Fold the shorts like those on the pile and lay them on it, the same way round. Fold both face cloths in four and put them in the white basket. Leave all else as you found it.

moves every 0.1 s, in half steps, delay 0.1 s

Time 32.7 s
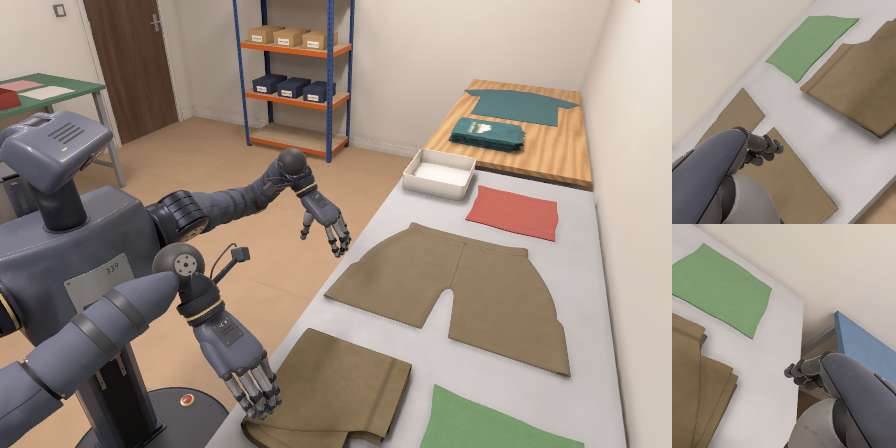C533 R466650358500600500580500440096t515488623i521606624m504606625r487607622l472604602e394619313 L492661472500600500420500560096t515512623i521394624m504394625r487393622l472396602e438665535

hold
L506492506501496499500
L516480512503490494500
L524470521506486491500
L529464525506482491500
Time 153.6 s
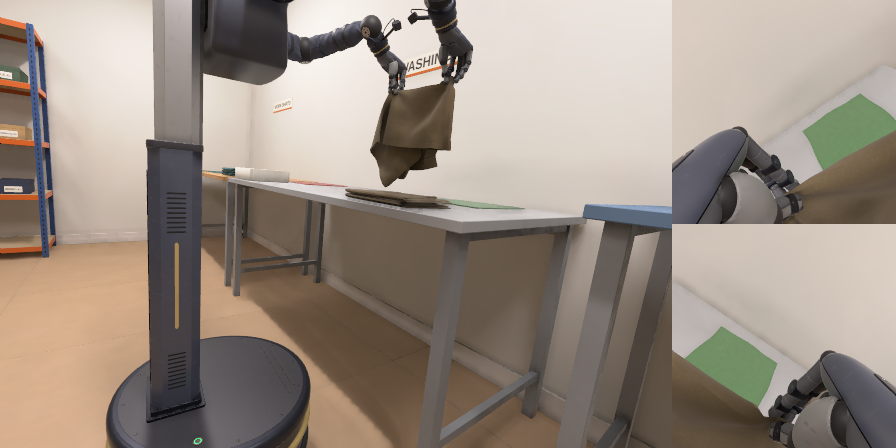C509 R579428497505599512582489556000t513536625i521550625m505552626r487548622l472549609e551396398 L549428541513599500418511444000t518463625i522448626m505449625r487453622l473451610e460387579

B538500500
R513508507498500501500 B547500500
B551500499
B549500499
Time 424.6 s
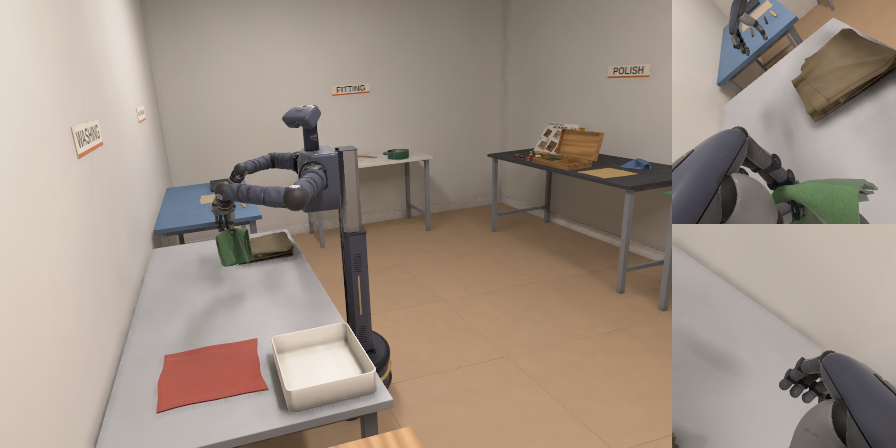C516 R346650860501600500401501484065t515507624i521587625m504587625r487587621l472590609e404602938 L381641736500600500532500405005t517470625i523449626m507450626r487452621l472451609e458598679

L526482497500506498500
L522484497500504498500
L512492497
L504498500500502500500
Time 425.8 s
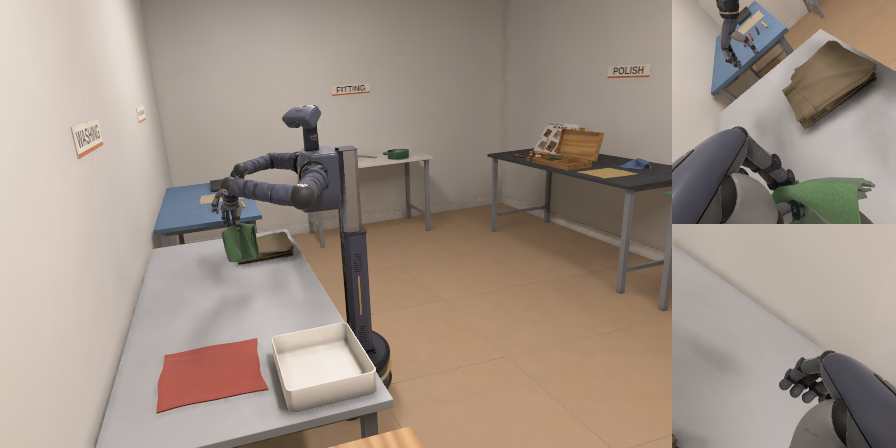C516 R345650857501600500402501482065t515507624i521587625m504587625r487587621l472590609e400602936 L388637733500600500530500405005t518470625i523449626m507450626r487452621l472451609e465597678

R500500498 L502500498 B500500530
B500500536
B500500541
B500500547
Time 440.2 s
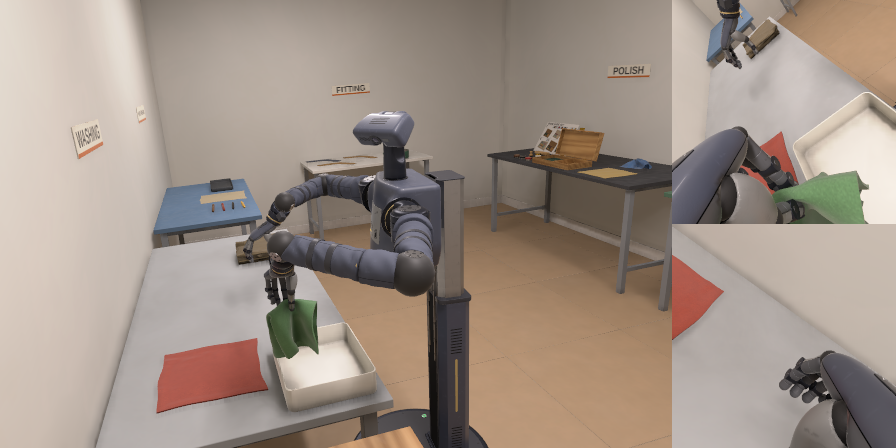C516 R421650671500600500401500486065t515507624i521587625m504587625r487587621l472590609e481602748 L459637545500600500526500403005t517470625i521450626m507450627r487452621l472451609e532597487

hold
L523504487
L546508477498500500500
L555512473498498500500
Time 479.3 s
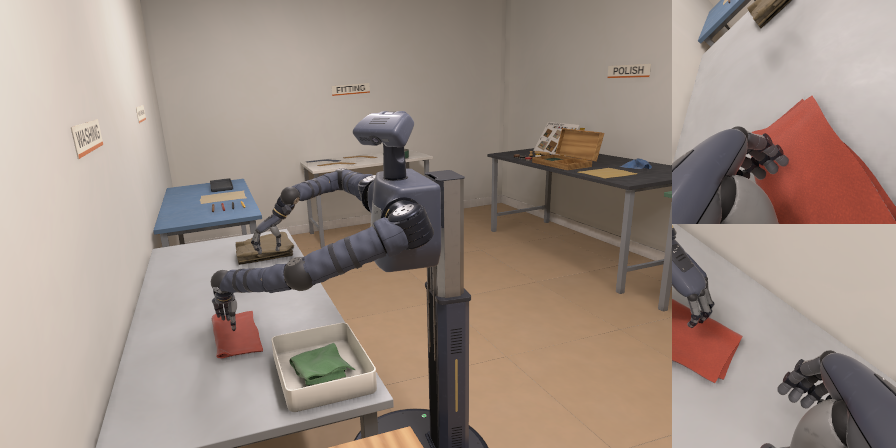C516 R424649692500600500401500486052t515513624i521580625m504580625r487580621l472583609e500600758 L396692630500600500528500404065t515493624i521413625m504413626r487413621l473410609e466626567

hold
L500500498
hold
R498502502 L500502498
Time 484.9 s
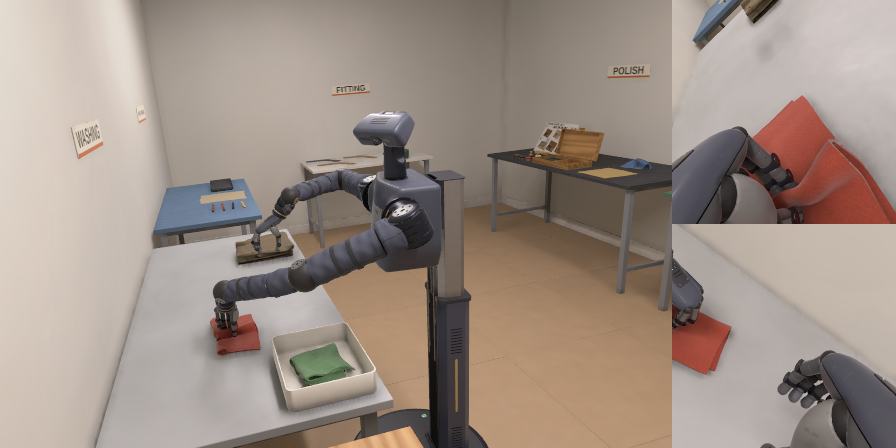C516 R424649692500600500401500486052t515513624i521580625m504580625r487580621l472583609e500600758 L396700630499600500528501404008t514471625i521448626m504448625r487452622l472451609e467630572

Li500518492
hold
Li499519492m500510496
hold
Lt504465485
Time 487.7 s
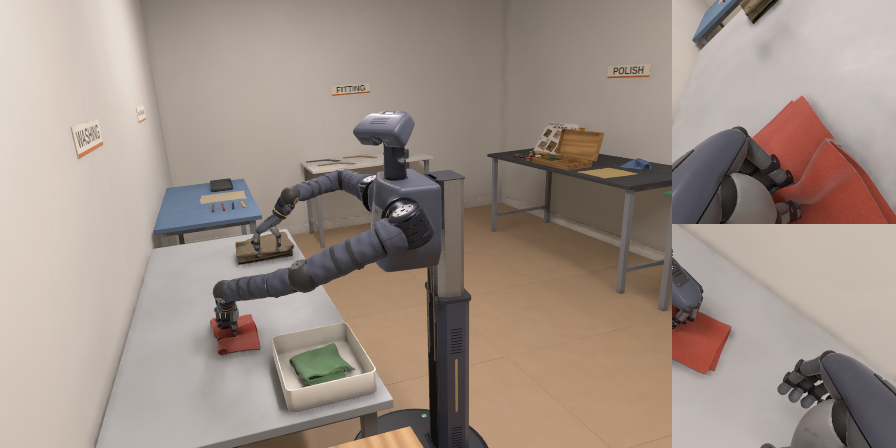C516 R424649692500600500401500486052t515513624i521580625m504580625r487580621l472583609e500600758 L396700630499600500528500404005t514469625i521449626m501450626r487452622l472451609e467630571

L500492498
L500488500
L500480500
L500472500
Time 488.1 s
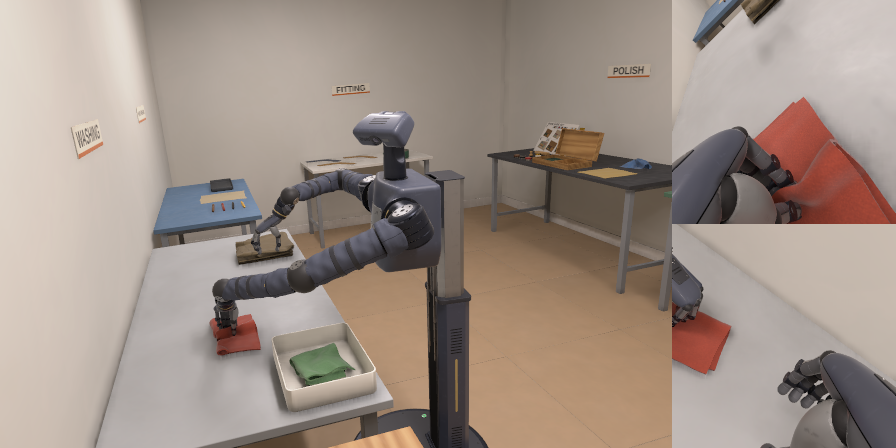C516 R423649692500600500401500486052t515513624i521580625m504580625r487580621l472583609e500600758 L396698630499600500528500404005t514469625i521449626m501450626r487452622l472451609e467629569

L500470498
L500468500e492478485
L500468500
L500468500
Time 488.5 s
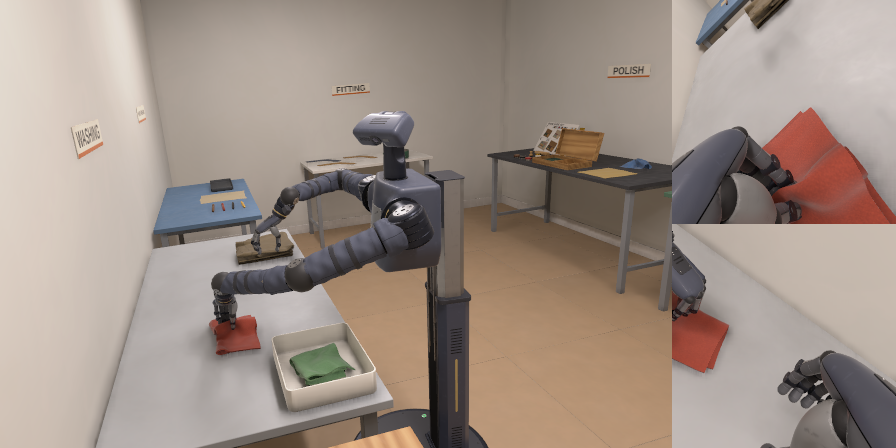C516 R423649692500600500401500486052t515513624i521580625m504580625r487580621l472583609e500600758 L396691630499600500528500404005t514469625i521449626m501450626r487452622l472451609e465625565

L502470500
L500468500
L500468498
L500468500
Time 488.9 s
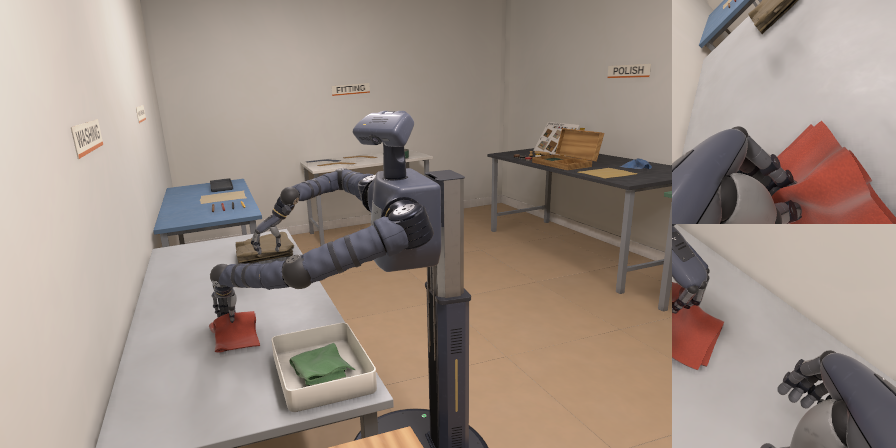C516 R423649692500600500401500486052t515513624i521580625m504580625r487580621l472583609e500600758 L396684630499600500528500404005t514469625i521449626m501450626r487452622l472451609e465621562

L502466500
L502462500
L502460498
L504462498
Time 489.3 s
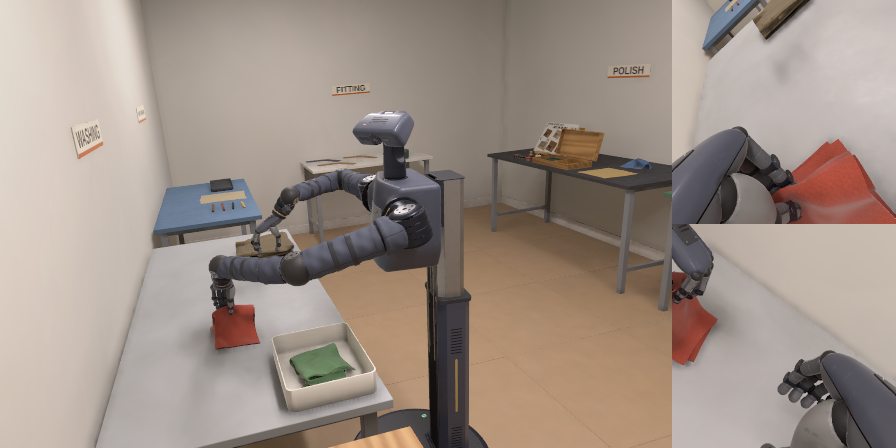C516 R423649692500600500401500486052t515513624i521580625m504580625r487580621l472583609e500600758 L396677630499600500528500404005t513469625i521449626m501450626r487452622l472451609e464618560

L504460500
L504462500500500498500
L502462498e497474490
L502460498
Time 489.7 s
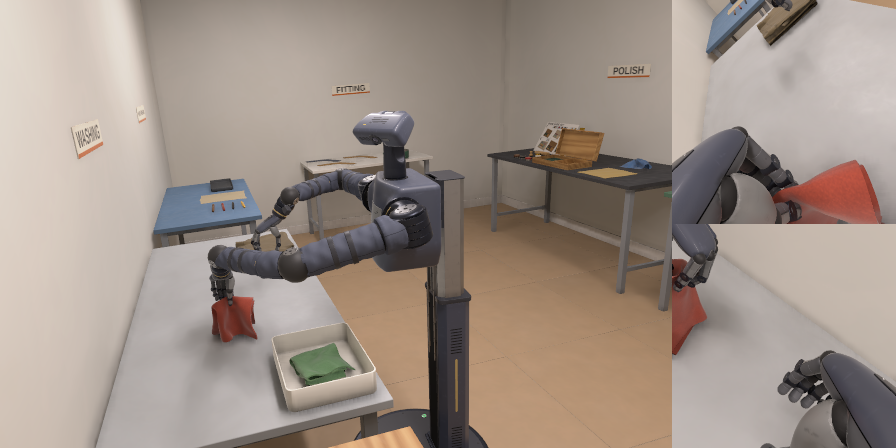C516 R423649692500600500401500486052t515513624i521580625m504580625r487580621l472583609e500600758 L397669629500600500528500404005t513469625i521449626m501450626r487452622l472451609e463613557

L502460498
L504462500
L504462500
L502464498
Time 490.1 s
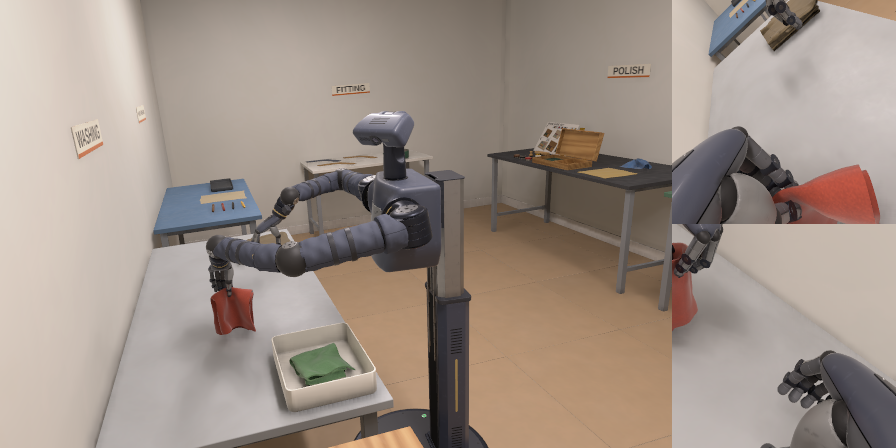C516 R423649692500600500401500486052t515513624i521580625m504580625r487580621l472583609e500600758 L397660629500600500528500404005t513469625i521449626m501450626r487452622l472451609e463609556

L502478498
L500492500
hold
hold
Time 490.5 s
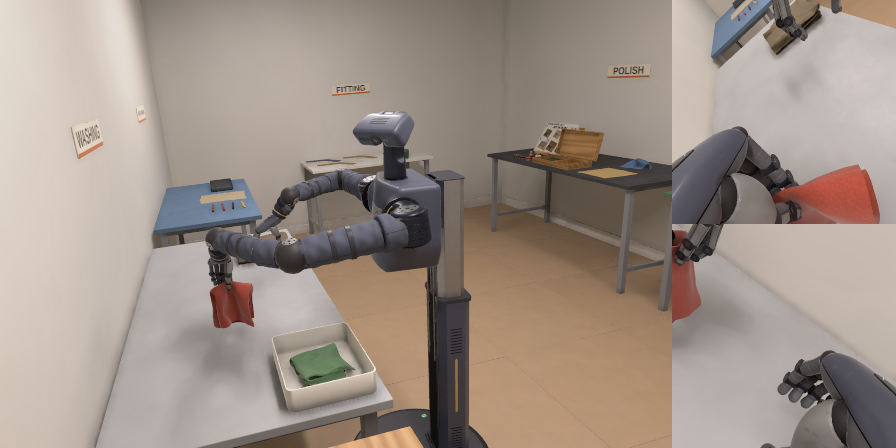C516 R423649692500600500401500486052t515513624i521580625m504580625r487580621l472583609e500600758 L398656629500600500528500404005t513469625i521449626m501450626r487452622l472451609e463608555

hold
hold
hold
hold
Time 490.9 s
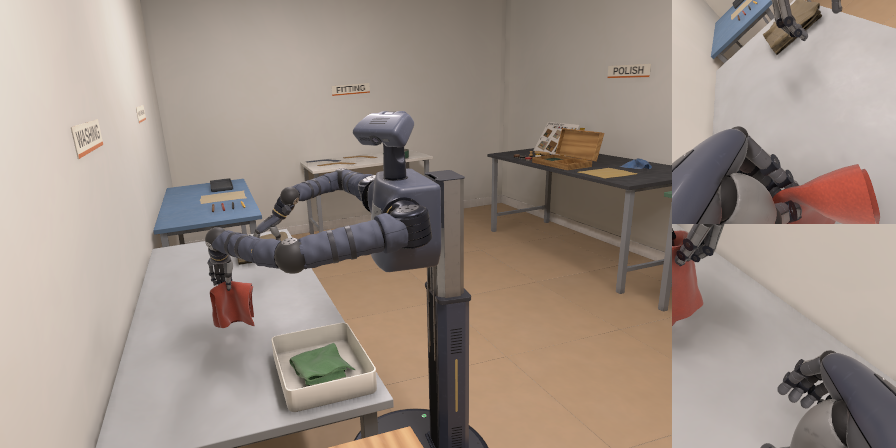C516 R423649692500600500401500486052t515513624i521580625m504580625r487580621l472583609e500600758 L398656629500600500528500404005t513469625i521449626m501450626r487452622l472451609e463608555

hold
hold
hold
hold
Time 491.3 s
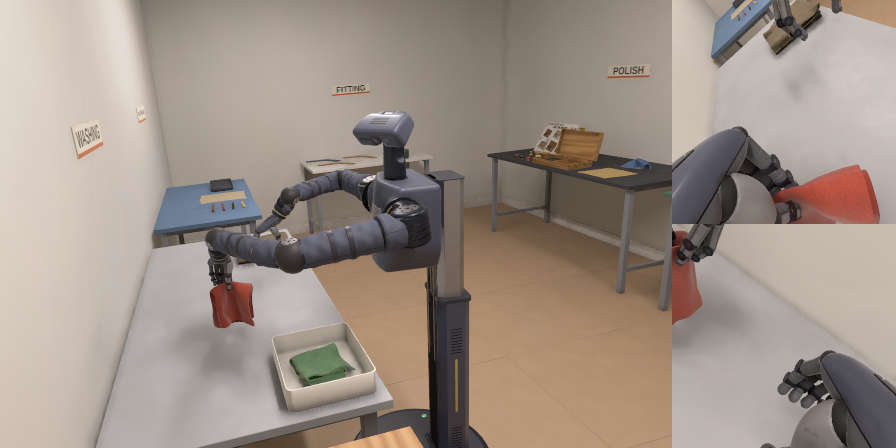C516 R423649692500600500401500486052t515513624i521580625m504580625r487580621l472583609e500600758 L397656629500600500528500404005t513469625i521449626m501450626r487452622l472451609e463608555

hold
hold
hold
hold
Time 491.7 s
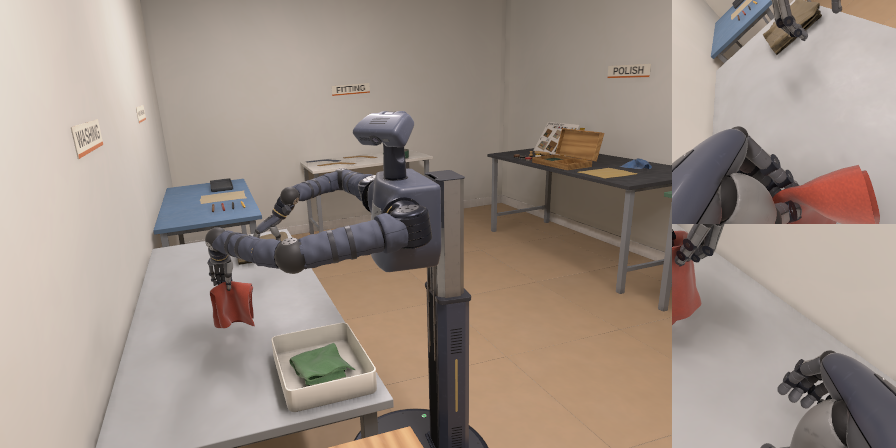C516 R423649692500600500401500486052t515513624i521580625m504580625r487580621l472583609e500600758 L398656629500600500528500404005t513469625i521449626m501450626r487452622l472451609e463608555

hold
hold
hold
hold
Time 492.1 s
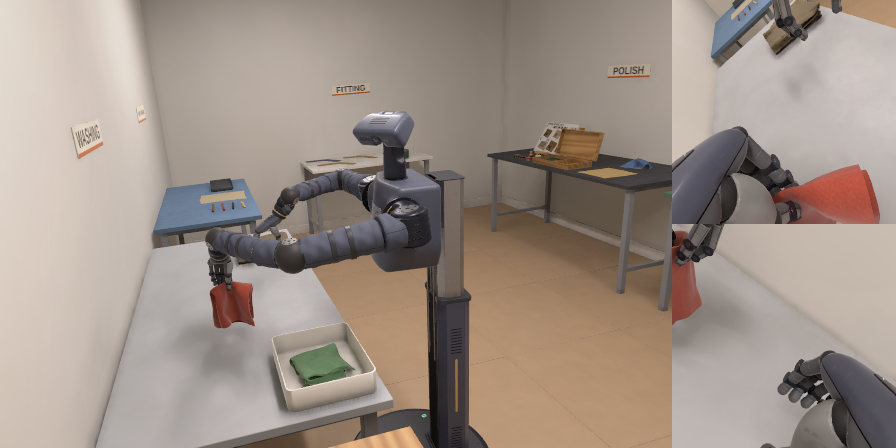C516 R423649692500600500401500486052t515513624i521580625m504580625r487580621l472583609e500600758 L398656629500600500528500404005t513469625i521449626m501450626r487452622l472451609e463608555

L511480491
L520462480
L525456473e507472455
L527462473
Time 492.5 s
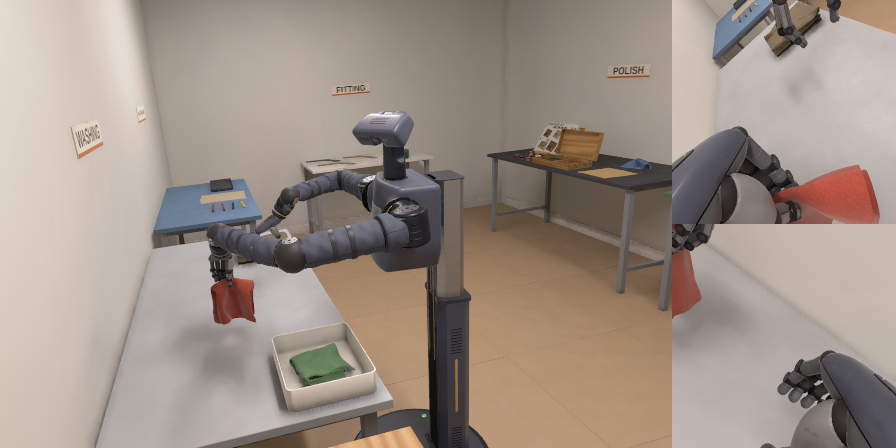C516 R423650692500600500401500486052t515513624i521580625m504580625r487580621l472583609e500600758 L401650626500600500528500404005t513469625i521449626m501450626r487452622l472451609e464604549

L527464473
L529468471
L531474468
L532480466
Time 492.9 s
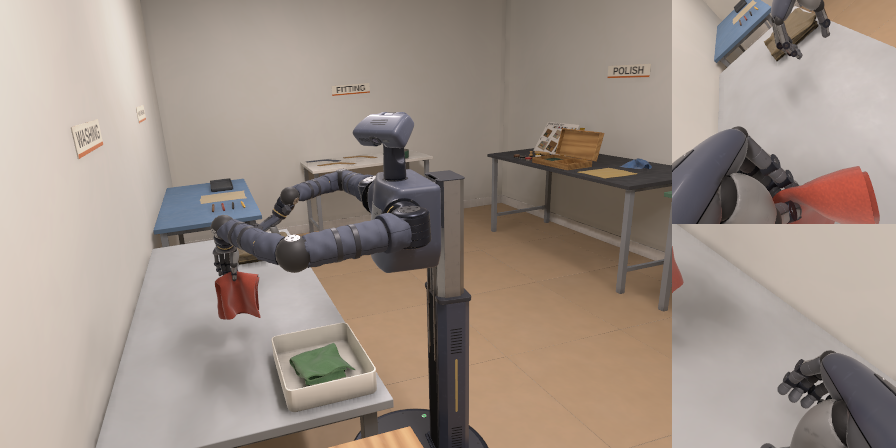C516 R423649692500600500401500486052t515513624i521580625m504580625r487580621l472583609e500601758 L407644619500600500528500404005t513469625i521449626m501450626r487452622l472451609e466601539

L534484464
L538488461500500500500
L542492459
L543492457e532496446
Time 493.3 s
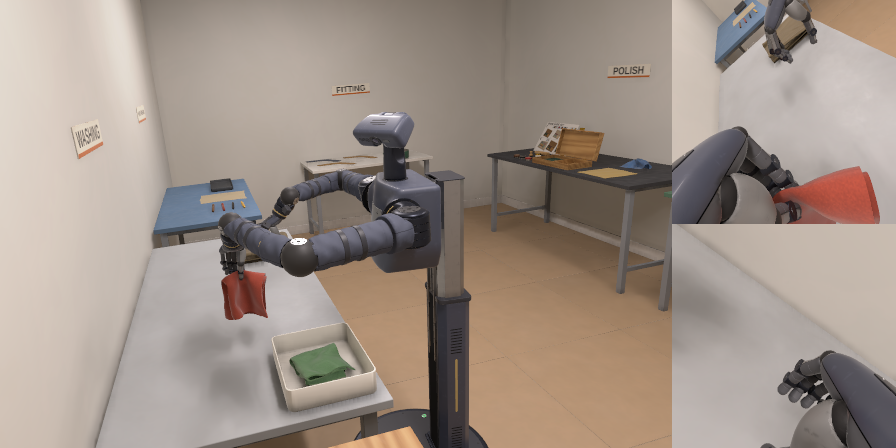C516 R423649692500600500401500486052t515513624i521580625m504580625r487580621l472583609e500601758 L415641611499600500528500404005t513469625i521449626m501450626r487452622l472451609e472600528

L545494453e534490446
L549494450
L550496448
L550492448
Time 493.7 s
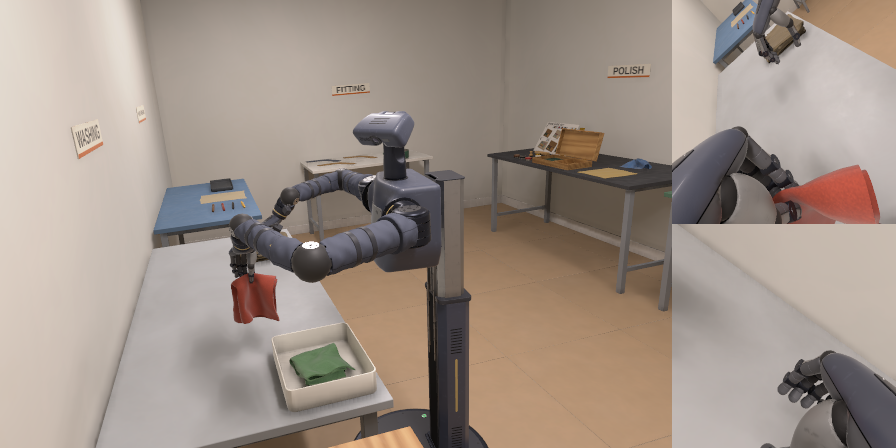C516 R423649692500600500401500486052t515513624i521580625m504580625r487580621l472583609e500600758 L425639600499600500528500404005t513469625i521449626m501450626r487452622l472451609e480599516

L552496446
L552496446
L550496446
L548496446
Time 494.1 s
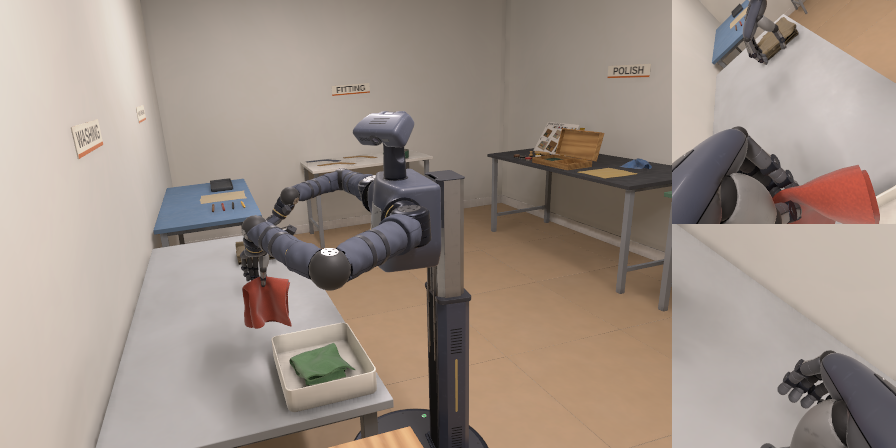C516 R423649692500600500401500486052t515513624i521580625m504580625r487580621l472583609e500600758 L437639588499600500528500404005t513469625i521449626m501450626r487452622l472451609e492600504

L548498448
L547500450e556494463
L545500451
L543500451
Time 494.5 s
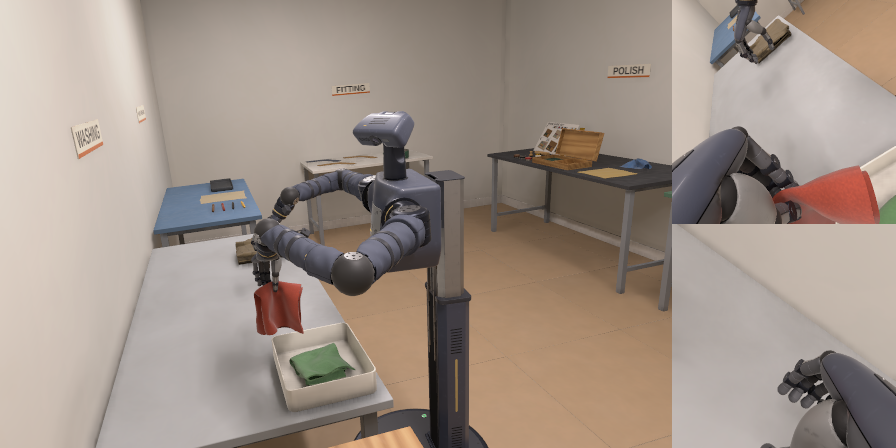C516 R423649692500600500401500486052t515513624i521580625m504580625r487580621l472583609e500600758 L447638577499600500528500404005t513469625i521449626m501450626r487452622l472451609e505599496

L545500451
L546502448498500498500
L546502448
L544502449
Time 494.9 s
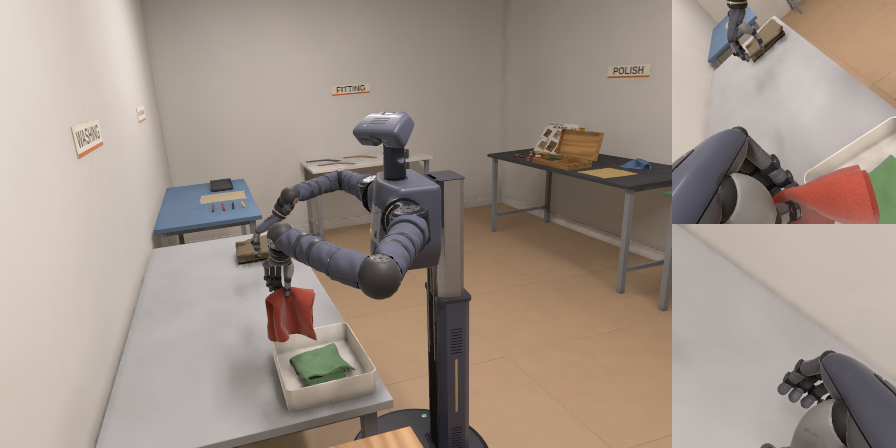C516 R423649692500600500401500486052t515513624i521580625m504580625r487580621l472583609e500600758 L457639566500600499528499404005t513469625i521449626m501450626r487452622l472451609e519600490

L543502451498500498500
L541504453
L537504455498500498500
L535502458
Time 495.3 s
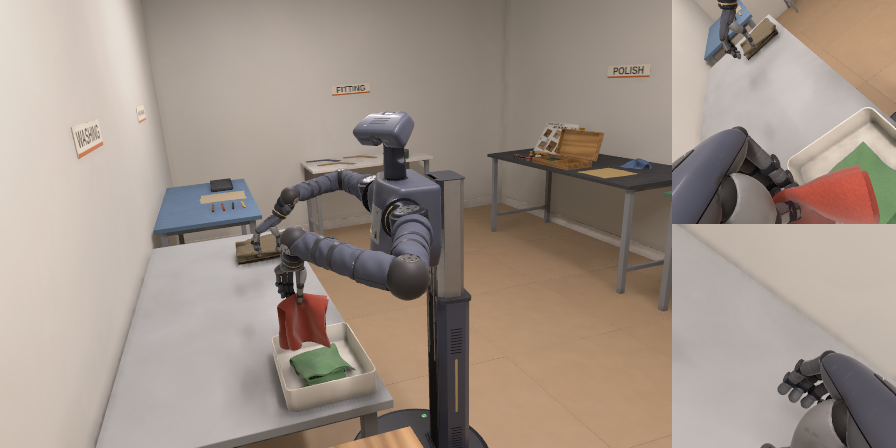C516 R423649692500600500401500486052t515513624i521580625m504580625r487580621l472583609e500600758 L466640556500600498528498404005t513469625i521449626m501450626r487452622l472451609e533599487

L532502462498500498500
L528504465
L522506467498500500500
L521506471498500500500
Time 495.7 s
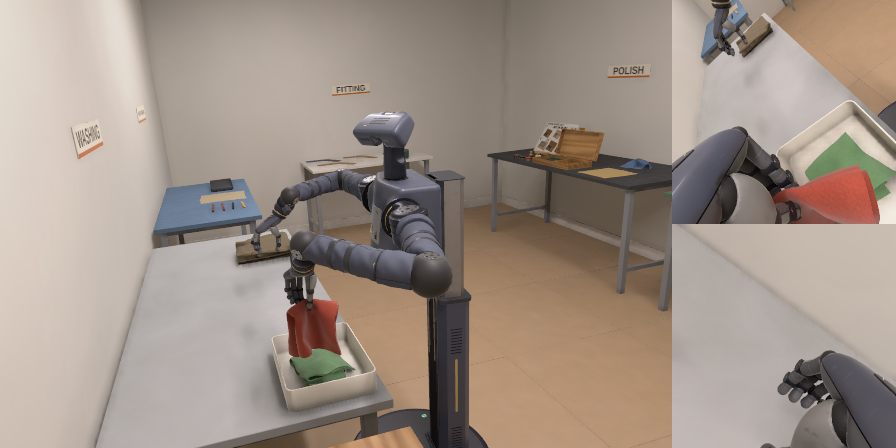C516 R423649692500600500401500486052t515513624i521580625m504580625r487580621l472583609e500600758 L472640548500600497528497404005t513469625i521449626m501450626r487452622l472451609e543598486

L519508474498500498500
L517508476
L515510476498500498500
L516512478
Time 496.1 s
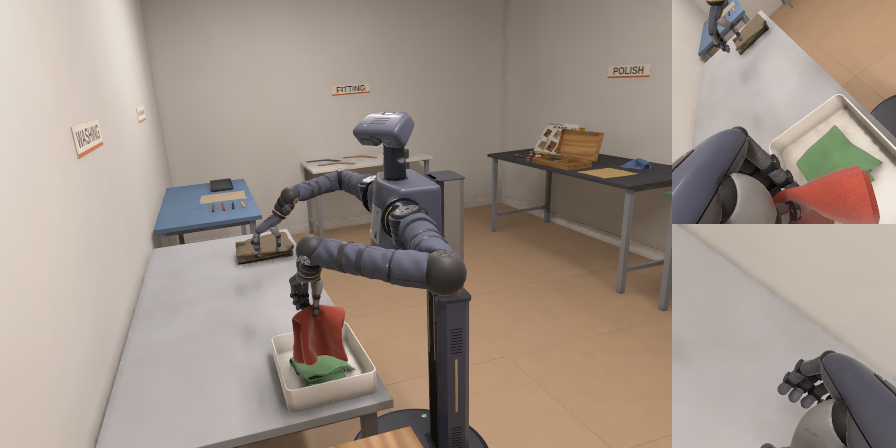C516 R423649692500600500401500486052t515513624i521580625m504580625r487580621l472583609e500600758 L476642542501600496528496404005t513470625i521449626m502450626r487452622l472451609e549598486

L512512481
L508512485
L505508491
hold
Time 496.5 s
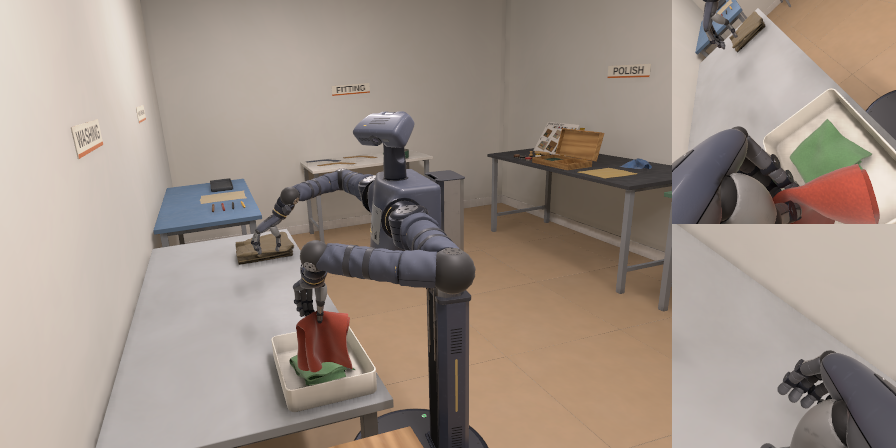C516 R424649692500600500401500486052t515513624i521580625m504580625r487580621l472583609e500600758 L478645539501600496528495404005t513470625i521449626m502450626r487452622l472451609e553597487

L500500500498500500500
hold
hold
hold
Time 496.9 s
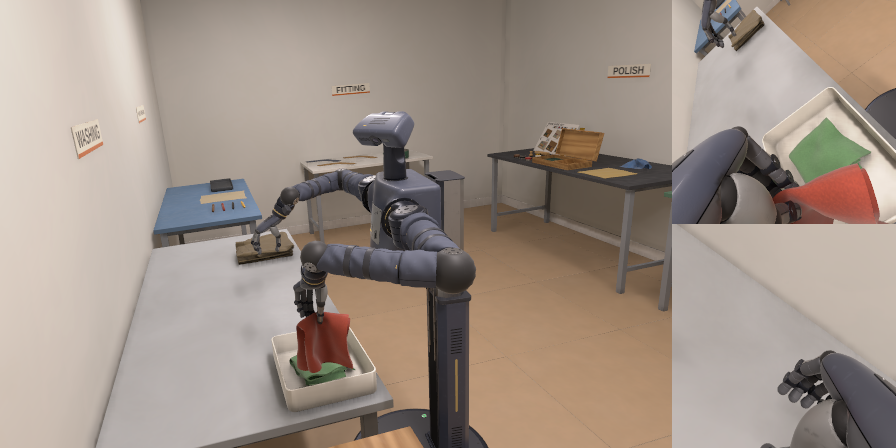C516 R423649692500600500401500486052t515513624i521580625m504580625r487580621l472583609e500600758 L478645539501600495528495404005t513470625i521449626m502450626r487452622l472451609e553597487

hold
hold
hold
hold
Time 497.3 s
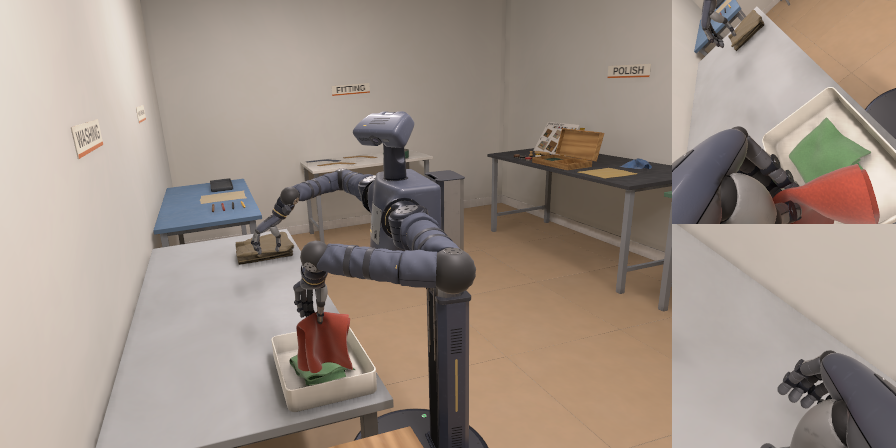C516 R423649692500600500401500486052t515513624i521580625m504580625r487580621l472583609e500600758 L478645539501600495528495404005t513470625i521449626m502450626r487452622l472451609e553597487

hold
hold
hold
hold
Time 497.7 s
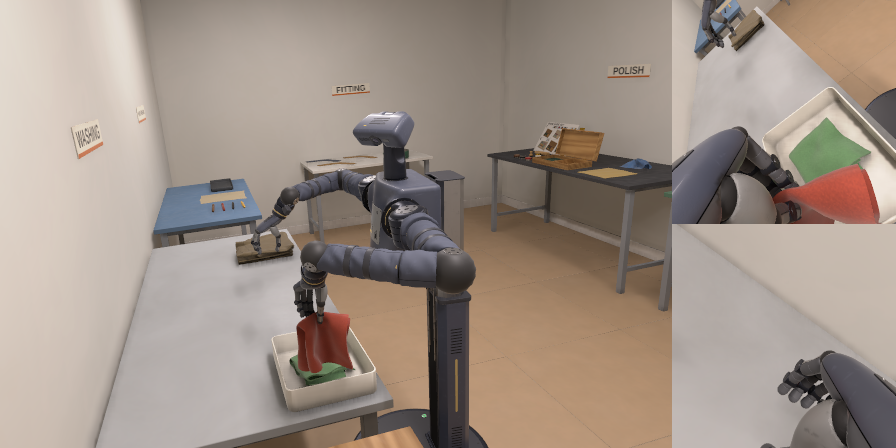C516 R423649692500600500401500486052t515513624i521580625m504580625r487580621l472583609e500600758 L478645539501600495528495404005t513470625i521449626m502450626r487452622l472451609e553597487

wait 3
L504510502
L508522501498500498500
L508526501
L506526501498500500500
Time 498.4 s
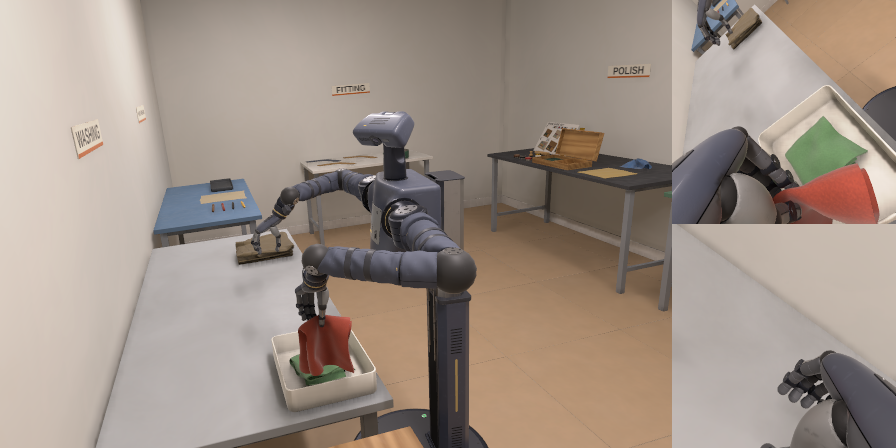C516 R423649692500600500401500486052t515513624i521580625m504580625r487580621l472583609e500600758 L479649539502600494528494404005t513470625i521449626m502450626r487452622l472451609e554597487

L506526501496500500500
L506526501
L506526501498500498500
L506526501498500498500
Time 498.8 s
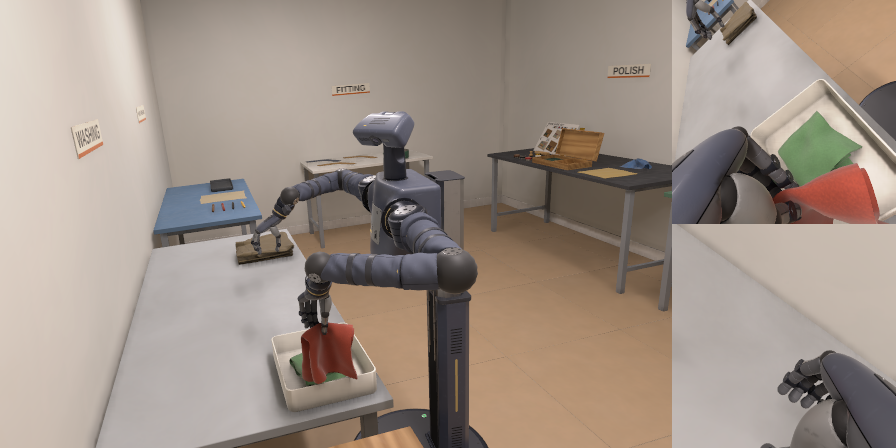C516 R423649692500600500401500486052t515513624i521580625m504580625r487580621l472583609e500600758 L480654539502600492528492404005t513470625i521449626m502450626r487452622l472451609e554597487

L504526502496498500500
L502526502
R500500500 L501526506498500500500
L499524512498500498500
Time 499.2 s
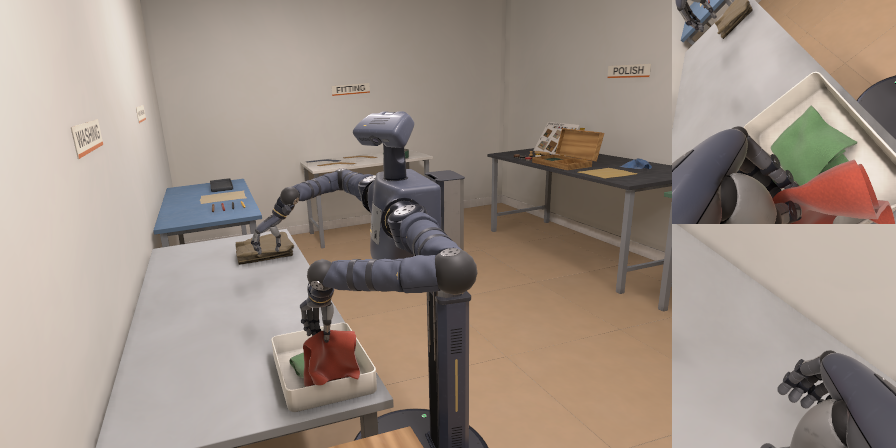C516 R424649692500600500401500486052t515513624i521580625m504580625r487580621l472583609e500600758 L481660540503599490528490405005t513470625i521449626m502450626r487452622l472451609e553598487

L496524519496500498500
L493526525
L492526531498500500500
L492524535498500500500
